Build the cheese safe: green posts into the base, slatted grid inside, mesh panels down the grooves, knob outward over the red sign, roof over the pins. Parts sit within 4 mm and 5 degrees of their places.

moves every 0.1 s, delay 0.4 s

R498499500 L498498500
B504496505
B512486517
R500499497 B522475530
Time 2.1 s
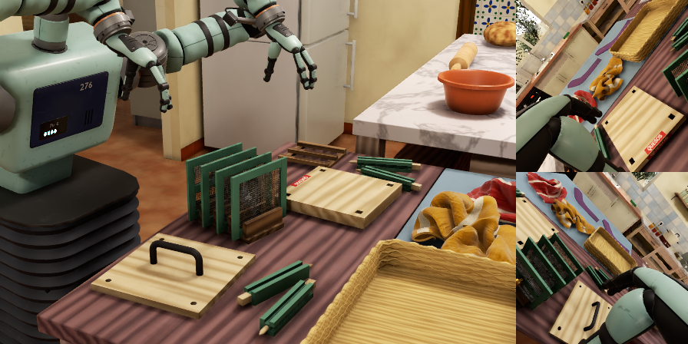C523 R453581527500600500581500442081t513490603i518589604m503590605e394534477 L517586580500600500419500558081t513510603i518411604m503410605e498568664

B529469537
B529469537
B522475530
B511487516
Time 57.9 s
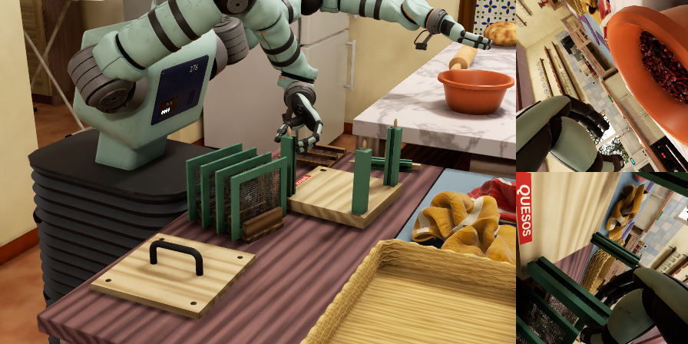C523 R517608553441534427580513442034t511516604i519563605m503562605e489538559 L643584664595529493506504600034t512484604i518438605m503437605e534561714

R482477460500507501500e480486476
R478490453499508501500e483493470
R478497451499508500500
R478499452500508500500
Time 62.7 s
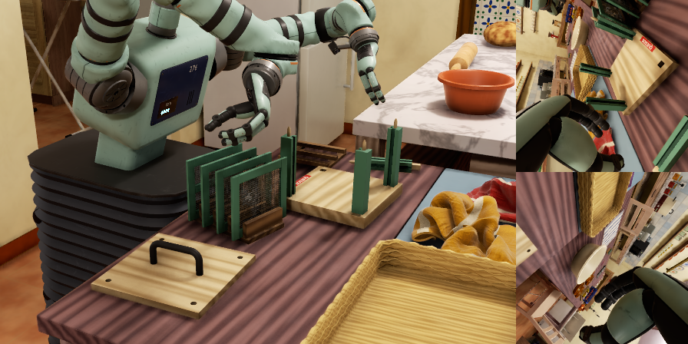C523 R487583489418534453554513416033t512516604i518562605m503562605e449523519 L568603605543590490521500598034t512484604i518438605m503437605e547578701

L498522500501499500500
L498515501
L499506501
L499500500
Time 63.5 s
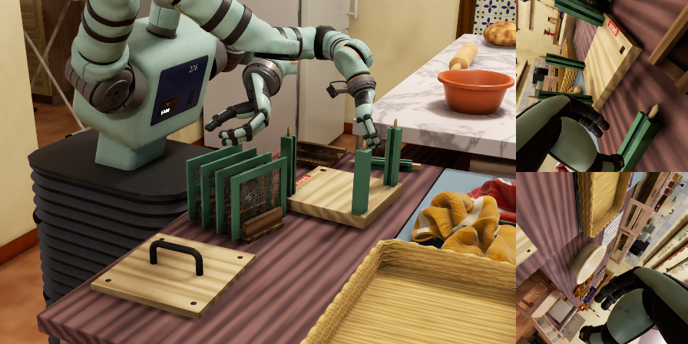C523 R487583489418534453554513416033t512516604i518562605m503562605e449523519 L568627605543590492520499598034t512484604i518438605m503437605e546590703

L499499501
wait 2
L499506500499501500500
L499515500
L499520500e500508498
L499521500t501498500i500502500m500503500e500509498
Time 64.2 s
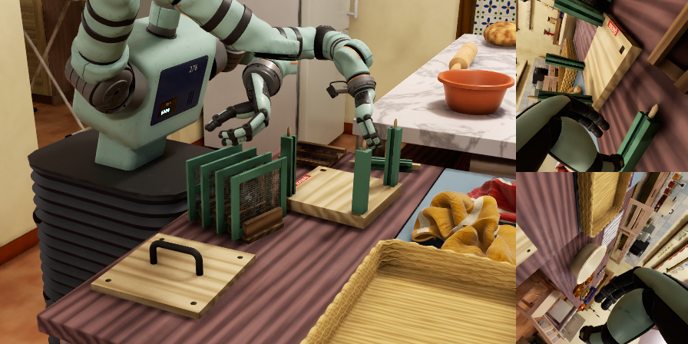C523 R487583489418534453554513416033t512516604i518562605m503562605e449523519 L568627605543590492520499598034t512484604i518438605m503437605e546590703

L499517500t501496500i500504500m500505500
L499512500m500505500
L499505500t500496500i500504500m500505500
Li500504500m500505500
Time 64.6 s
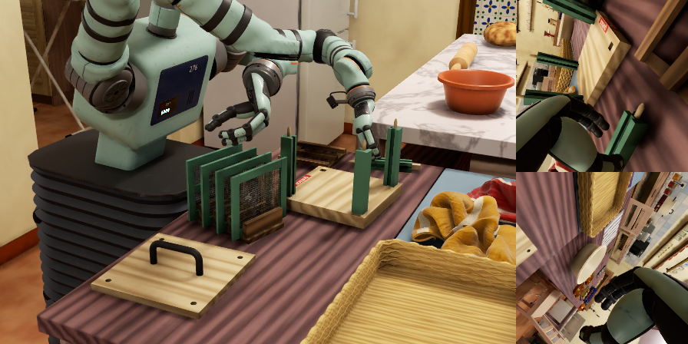C523 R487583489418534453554513416033t512516604i518562605m503562605e449523519 L568635605543590490521500598034t512484604i518438605m503437605e546592704

Lt500497500i500504500m500505500
Lt500497500i500504500m500506499
Lt500501500i500504500m500500499
Li500504500
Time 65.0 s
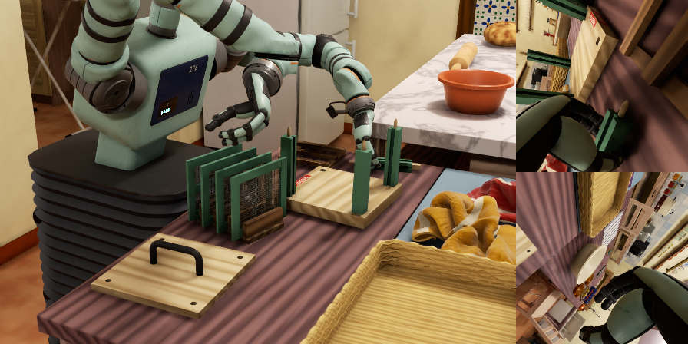C523 R487583489418534453554513416033t512516604i518562605m503562605e449523519 L568640605543590490521500598025t513480604i518442605m503443605e545596704

Lt500495499i500501499m500502499
Lt501487497i500504498m500505499
Lt502481495i499508497m500507498
Li499510497
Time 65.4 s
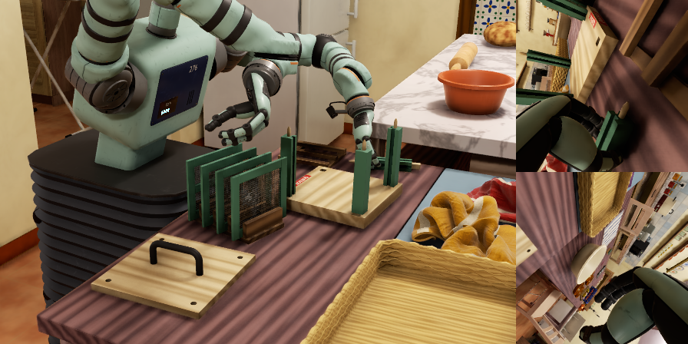C523 R487583489418534453554513416033t512516604i518562605m503562605e449523519 L568640605543590490521500598022t513480604i518446605m503446605e545596704

L499497500m500507497
L499490500
L498482500500501501500t501484495
L496472498502501504500m501507498
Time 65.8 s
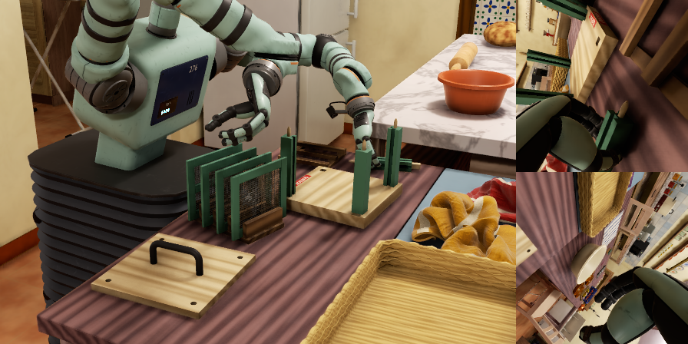C523 R487583489418534453554513416033t512516604i518562605m503562605e449523519 L568640605543590490521500598019t513477604i518446605m503446605e545596704

L494466496503501507500
L492469493505502512500
L490476492507503515500
L489482491507503516500
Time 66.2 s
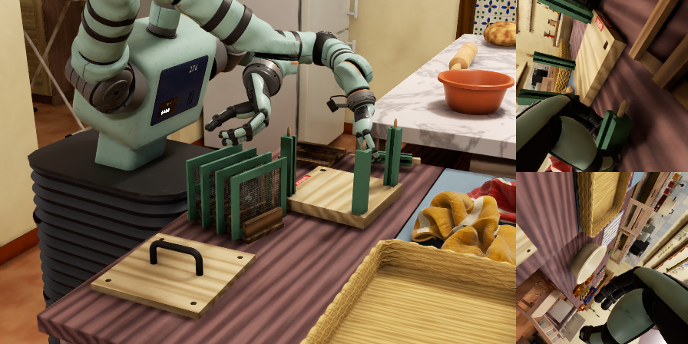C523 R487583489418534453554513416033t512516604i518562605m503562605e449523519 L568635605541591490522500598018t513477604i517446605m503447605e546594704

L488485491507503517500
L488486491507503517500
L489486491507503517500
L489487491507503517500
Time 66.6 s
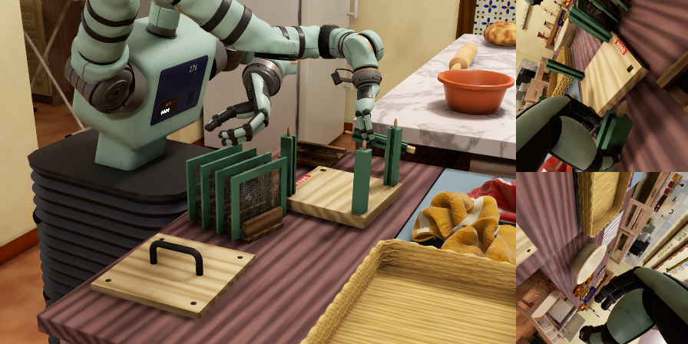C523 R487584489418534453554513417033t512516604i518562605m503562605e449523519 L564623602523597498526496597018t513477604i517446605m504447605e549588697

L489488491507503517500
L488487491507503517500
L488488491507503517500
L488488491506503516500
